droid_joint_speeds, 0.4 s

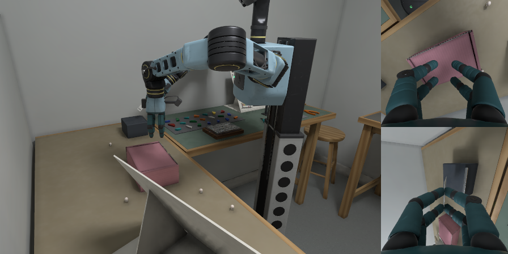R joints 105 75 -122 126 41 -30 -127, 529 -213 180, 71 35 -61, -55 -27 -79, 0, tips 18 -5 131, 19 6 131, -19 4 130, -19 -7 130. L joints 118 50 -125 110 103 -73 -38, 452 216 171, 0 0 -100, 0 100 0, 24, tips 19 20 131, 19 -20 131, -19 -20 131, -19 20 131. Torso joints 711. Base. Camera 362 1050 521, -4 -93 -37, -100 3 1

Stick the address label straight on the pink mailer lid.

[-0.17, -0.29, 0.16, 0.07, -0.34, -0.24, 0.49, 1.00, 0.000, 0.000, 0.000, 0.000, 0.000, 0.000, 0.000, 0.000, 0.000, 0.000, 0.000, 0.000, -0.04, 0.17, 0.02, -0.07, 0.05, -0.05, -0.65, 0.85, 0.000, -0.011, 0.000, 0.000, 0.008, 0.000, 0.000, 0.009, 0.000, 0.000, -0.011, 0.000, 0.000, 0.000, 0.000, 0.000]
